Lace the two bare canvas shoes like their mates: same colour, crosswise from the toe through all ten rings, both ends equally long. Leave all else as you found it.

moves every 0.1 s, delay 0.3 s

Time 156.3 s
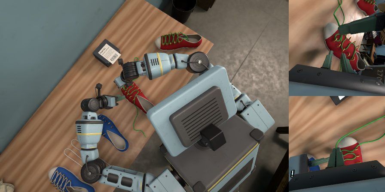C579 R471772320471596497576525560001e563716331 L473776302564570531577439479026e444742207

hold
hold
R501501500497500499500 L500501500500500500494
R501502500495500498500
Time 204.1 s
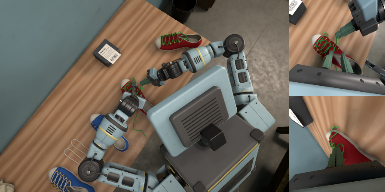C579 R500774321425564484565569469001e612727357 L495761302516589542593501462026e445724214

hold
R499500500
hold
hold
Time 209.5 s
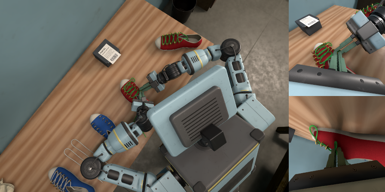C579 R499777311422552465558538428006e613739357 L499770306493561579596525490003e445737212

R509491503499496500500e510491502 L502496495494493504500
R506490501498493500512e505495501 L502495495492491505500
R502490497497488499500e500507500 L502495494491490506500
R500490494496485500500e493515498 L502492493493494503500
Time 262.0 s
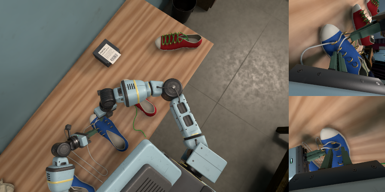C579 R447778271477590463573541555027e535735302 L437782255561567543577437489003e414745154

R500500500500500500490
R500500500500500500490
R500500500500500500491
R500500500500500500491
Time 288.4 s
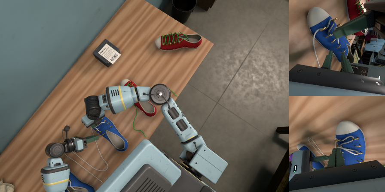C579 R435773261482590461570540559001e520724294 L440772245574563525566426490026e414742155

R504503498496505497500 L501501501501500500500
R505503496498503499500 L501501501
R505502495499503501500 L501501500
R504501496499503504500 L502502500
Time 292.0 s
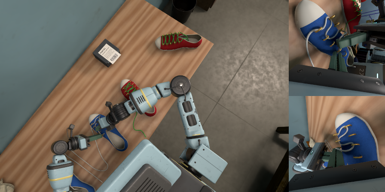C579 R440775256435567464561574528001e545730306 L445776247581553524557419484003e416749158

R500500500500500500510
R500500500500500500507
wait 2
R503498501
R507493504
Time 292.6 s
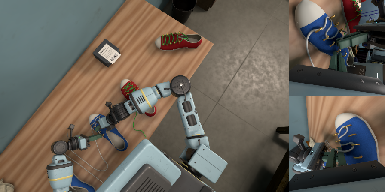C579 R440775256435567464561574528006e545730306 L445776247581553524557419484003e416749158

R512490508500498497500
R516490511500495491500
R518491511500492487521e503489500
R519491512500490486500
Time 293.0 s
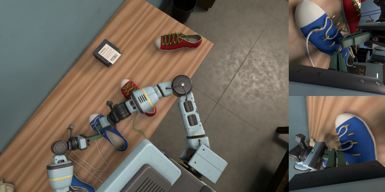C579 R442773257435567464561574528006e547729306 L445776247581553524557419484003e416749158

R519495511500490486500
R518504510500491487500
R513511507500493490500
R507515502500495493500
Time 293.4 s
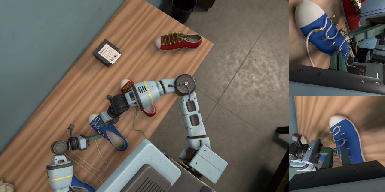C579 R450769262454578457570561536027e549726306 L445776247581553525557419484003e416749158

R502514498
R498511496
R498507496
R499503498
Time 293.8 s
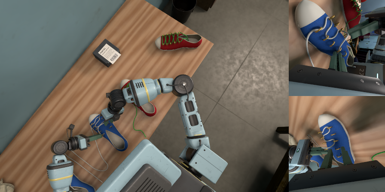C579 R455773264469583453574552543027e547726306 L445776247581553524557419484003e416749158

R499501500
hold
R500500500500500500473
hold
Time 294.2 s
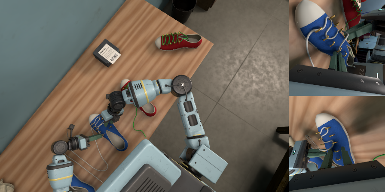C579 R455776263469583453574552543027e546728306 L445776247581553524557419484003e416749158

hold
hold
L500501498499501501500
L501502496498502502500
L502503493496502503500
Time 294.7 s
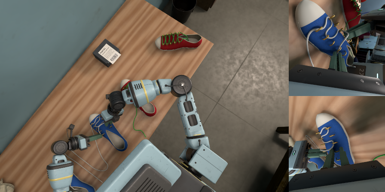C579 R455776263469583453574552543017e546728306 L445776247581553524557419484003e416749158

L504503491495503505500
L504501488495502504500
L503496483494499499500e493494487
L504494479493496496500
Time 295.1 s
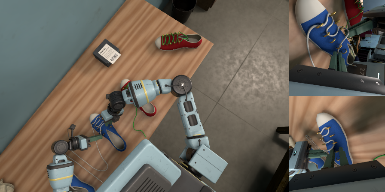C579 R455776263469583453574552543016e546728306 L445777246581555522558420485003e416748158

L508495478493494494500
L510496478493493493500
L510497480494494494500
L508498485495495495500
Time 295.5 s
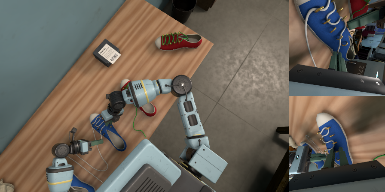C579 R455776263469583453574552543015e546728306 L447776238580558517560420494003e413745152

L506499490497497497500
R500500501500500500512 L503499495498499498500
L501500498
R500500500 L500500500500500500500
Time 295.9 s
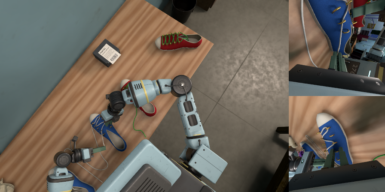C579 R455776263469583453574552543015e546728306 L451775230583553519552415507003e410747142

L500500500
R501496501
R503490504
R502482499502503500493e504487500
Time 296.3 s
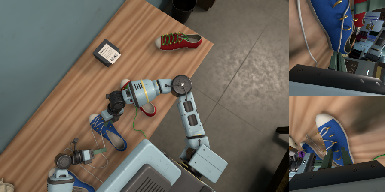C579 R455776263469583453574552543027e546728306 L452775228583552519551414509003e410748140

R499474486505507502500e501478499
R495473474507510503500e497473496
R493481467508513504500
R492493465509514504500
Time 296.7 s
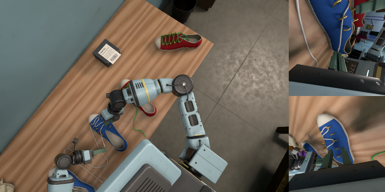C579 R455772264468583455575551542021e547725306 L452775228583552519551414509003e410748140

R493504465509514504500
R494511468507512504497
R494516474505509503500
R495516484504507502500
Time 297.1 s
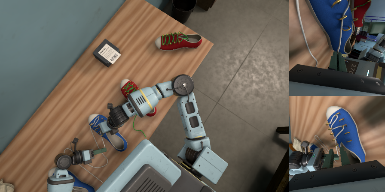C579 R453764251457586473579551535020e543714303 L452775228583552519551414509003e410748140

R495513493
R496508497
hold
hold
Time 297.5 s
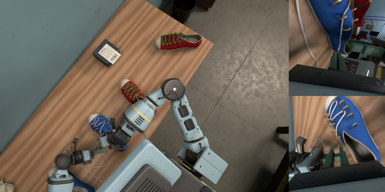C579 R450769240450586487581552528017e532710298 L452775228583552519551414509003e410748140

hold
R500504501500501500497e500499500
R499509502499502500500e498501499
R499510501499503499500
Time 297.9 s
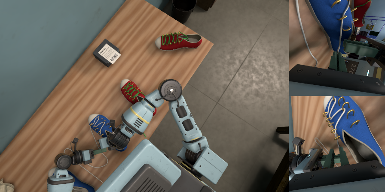C579 R449772239449585489581552527017e530711297 L452775228583552519551414509003e410748140

R500508501499503499500
R500505501
hold
hold
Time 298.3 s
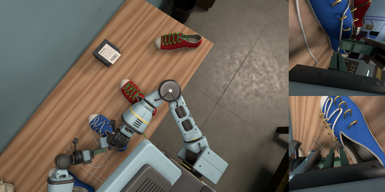C579 R449775240449586489582552524017e530711297 L452775228583552519551414509003e410748140

R500500500500500500486
hold
hold
hold
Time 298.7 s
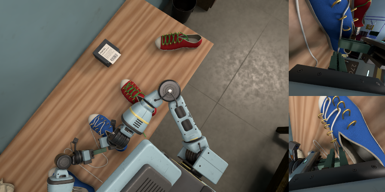C579 R449776240450586490583551523007e529712297 L452775228583552519551414509003e410748140

hold
hold
L500500500500500500510
L500500500500500500507
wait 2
L497498499
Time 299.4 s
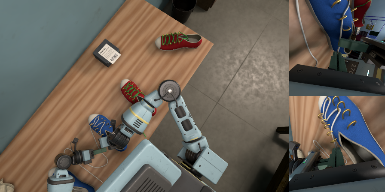C579 R449776240450586490583551523001e529712297 L452775228583552519551414509003e410748140

L491495498
R499497502499501501500 L486493500502501501500
R497491505498501501500 L485493505506504504500
R495484511496503502500 L487496512509506506503
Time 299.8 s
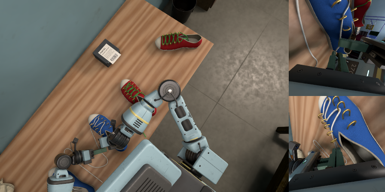C579 R449776240450586490583551523001e529712297 L452774228583552519551414509009e410747140

R494476519493505504500 L490499516512507507500e503495516
R497478523491506504500 L491501518513508507500e504495517
R502488522492506504500 L492501518513508508500
R504497517494505504500 L492501518513508508500
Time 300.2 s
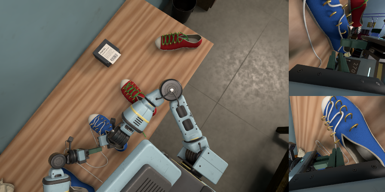C579 R447772242448584488582554519001e532712298 L445772230582554519556417499012e410746143

R503499511496503503500 L491500519513508508500
R502499506497502501500 L491501518513508508500
L491501518513508508500
R500500500500500500500 L491501518513508508500
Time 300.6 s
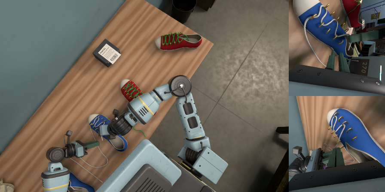C579 R447766251441579483580560506001e542714303 L442772238578559521563426476012e412744151

L492501518513508508500
L492501516512507507500
L493501514510506505500
L495500510507504504500
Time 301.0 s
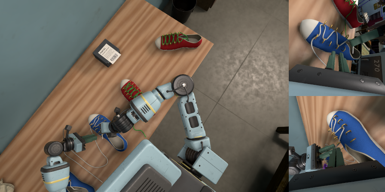C579 R448766252440578482579561503001e544715304 L438772247573564524566441454012e415744158

L497500506504502503500
L498500503503501502500
hold
hold
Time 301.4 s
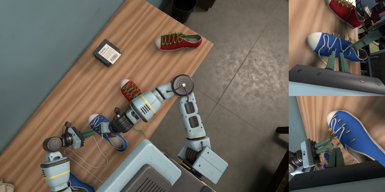C579 R448766252440578482579561503001e544715304 L435773253571566527565454439012e418743164

L503504502
L506508503
L507509503
L507507502
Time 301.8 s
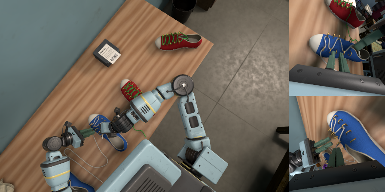C579 R448766252440578482579561503001e544715304 L434773254570566528565457438012e418743164

L504504502500501500500
Le500495502
hold
L500500499500499500488
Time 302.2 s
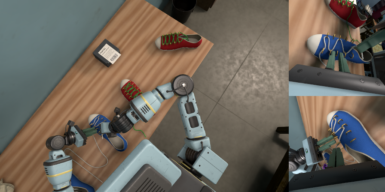C579 R448766252440578482579561503001e544715304 L437776255570566528565457438012e419745165

hold
L500500500
hold
R501500501
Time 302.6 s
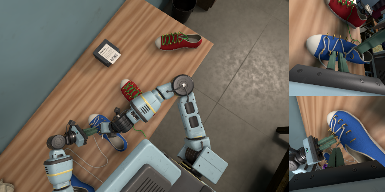C579 R448766252440578482579561503001e544715304 L437776255570566527565457437003e419744165

R505500504499501501500
R511500510497502502500e519503505
R520500518495504503500e534507508 L500500500
R528501525493505504500e546512508
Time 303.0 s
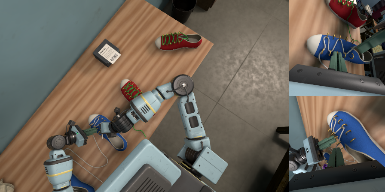C579 R448766253440578482579561503001e544715304 L437776255570566528565457438003e419744165

R533504529493504503500e553513506
R535506530495504502500
R532508528496504502500
R527510523496503502500
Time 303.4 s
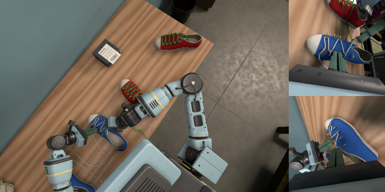C579 R456766259436574480576565494001e558719307 L437776255570566528565457438003e419744165

R513515511497502502500
R499519499498502501500
R494517494 L499500499500501500500
R495511495
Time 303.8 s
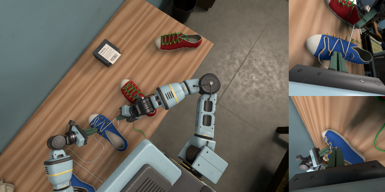C579 R470770271432570477573567485001e579725307 L438776255570566528565457438003e419744165

R496504498499500500500
R497501501499501500500 L500500500500500501510
R496499501499501501500 L500500500500500500509
R495498501499501501500 L499499500
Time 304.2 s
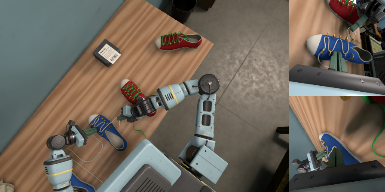C579 R469776270431568477572567483001e578728307 L437776255570566527565456438003e419744165

R493498502499501501500 L495495498
R492498503498501501500e495495501 L492490497500500502514
R492498503498501501500e495495501 L498487497500497507500
R492498502498501501500e496500501 L509485498500494512500
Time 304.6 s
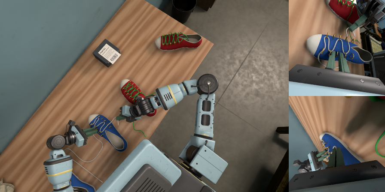C579 R467776270430567477571567480001e577728307 L437776255570566527565456438012e419744165

R493498502498502501500 L516487498500492515500
R492498502498502501500 L518487500500492516500
R492498502498501501500 L519490500500492515500
R492497503498501501500 L520489500500492515500
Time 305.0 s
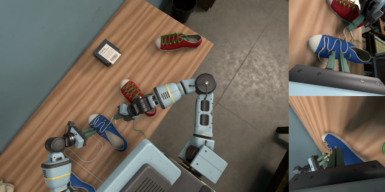C579 R463775271428566476570568477001e574727307 L437771253562573530572463441012e416739161

R492498502499502501500 L520489500500492516500
R493499499499501501500 L520488500500492516500
R494499498 L519488500500492515500
R495499497 L518489500500492515500
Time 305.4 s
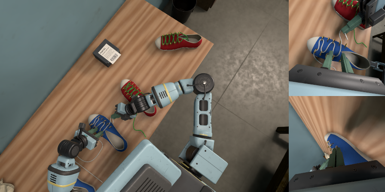C579 R460774272427564476568568474001e572728308 L445766253538585536585483451026e414729157

R497500496500501500500 L516491500500493513500
R498500496 L512494500500494510500
L507499501500497506500
R499500499 L503504503500499503500
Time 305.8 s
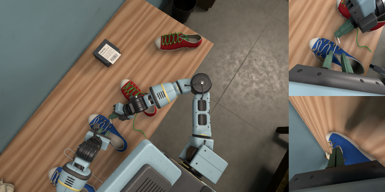C579 R457774272426563476568568473001e569728308 L454762253512591540592505462026e417716160

L501504502
hold
hold
R500501498501502499500 L500501500500500500494
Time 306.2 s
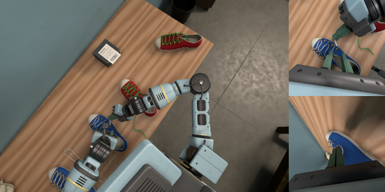C579 R456774270426563477567568472001e568728308 L457761254499591541593515467026e420712164

R500501496502504498500 L500501500501500500500
R500501493502504498500 L500501500
R500501491501503499500e494498500 L500502500502500500500
R501502492498503499500e496498500 L501503500503500500500
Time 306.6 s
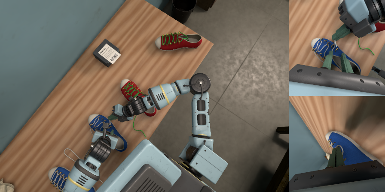C579 R456774270426564478567568472001e568728308 L457761254499591541593515468023e420712164

R501501494494502499500 L500503500504500500500e497501495
R501501496489503500500 L500503501505500500500e497499494
R501502496484504500500 L501503501505500500500e497501495
R501503495482504499500 L500503501504500501500
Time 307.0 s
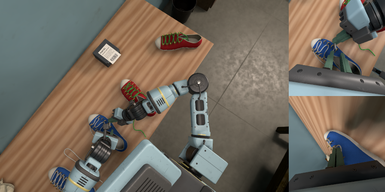C579 R457775267426565482567567468001e565727308 L458762254499590543593516468020e419713163

R501503495482504499500 L500503500503500501500
R501503496482504499500 L500502500503500500500
R501503496483504499500 L500502500503499500500
R501502496485503500500 L500502500
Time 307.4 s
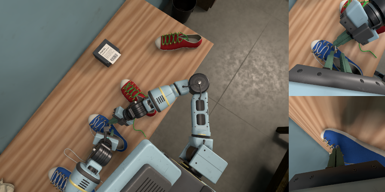C579 R457776265426561473566557451001e567729308 L458764254499587550593519469020e418713161

R501502497487502500500 L500501500501500500500
R500501498491502500500
R500501499495501500500 L500501500501500500500
hold
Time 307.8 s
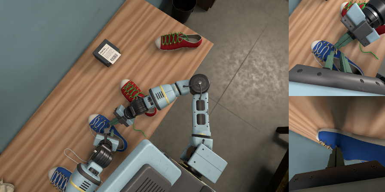C579 R457777263425554462563542434001e570733308 L458765254498585553593520471020e417714160

R500500500
hold
hold
R500500499499499500500
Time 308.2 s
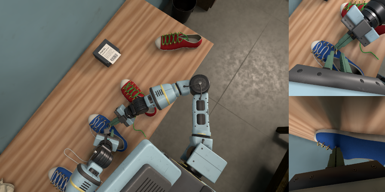C579 R458777262424550458562535430001e570735308 L458765254498584554593521471020e417714160

R500499499499499501500
R500499500499498501500
R500500500499498501500
hold
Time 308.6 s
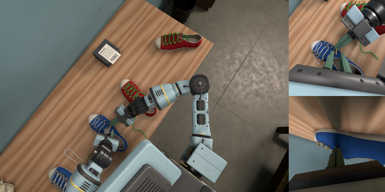C579 R458777262424550458562535430001e570735308 L458765254498584554593521471020e417714160

hold
hold
L500500501501500500491
L500501501503500500500
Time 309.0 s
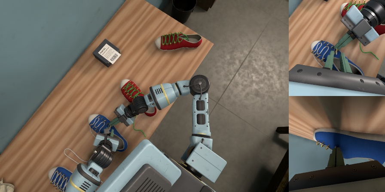C579 R457777262425548455563535431001e571736308 L458765254498584554593521471020e417714160

L500503500506500500500
L499505501510500501500
L500507502514501501500
L501506501514501500500
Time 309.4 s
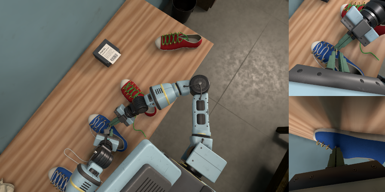C579 R457777262425548455563535431001e571736308 L458765255498583556593521471011e417715159

L501505501512501500500
L500505502508500500500
L500505503504500500500
L500504504
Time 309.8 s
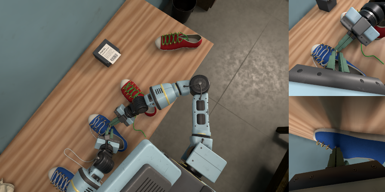C579 R457777262425548455563535431001e571736308 L458767255498571570593527475011e413721154

L500504504
hold
hold
L500500500500500500489
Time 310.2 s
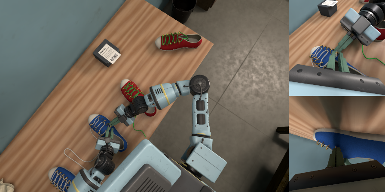C579 R457777262425548455563535431001e571736308 L458769256498566575593529477011e412726153

hold
hold
hold
hold
